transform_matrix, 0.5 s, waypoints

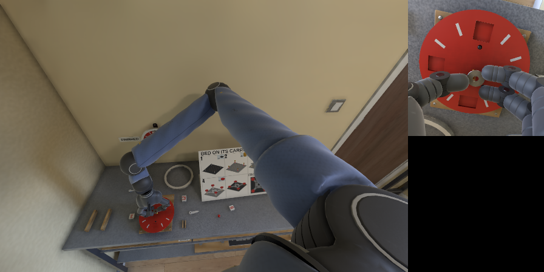R 558 1 56, 1 0 -100, 29 96 0, 14, tips 0 -21 159, 15 17 160, -15 15 160. Base. Camera 132 -46 841, 67 -38 -63, -49 -87 0
matrix: -0.958 0.288 0.005 0.558 0.288 0.958 -0.004 0.001 -0.006 -0.002 -1.000 0.056; gripper: 0.014; thumb: 0.000 -0.021 0.159; index: 0.015 0.017 0.160; middle: -0.015 0.015 0.160
base: 0.000 0.000 0.000

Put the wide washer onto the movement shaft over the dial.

matrix: -0.958 0.288 0.005 0.557 0.288 0.958 -0.004 0.000 -0.006 -0.002 -1.000 0.034; gripper: 0.000; thumb: 0.000 -0.017 0.157; index: 0.015 0.014 0.159; middle: -0.015 0.012 0.159
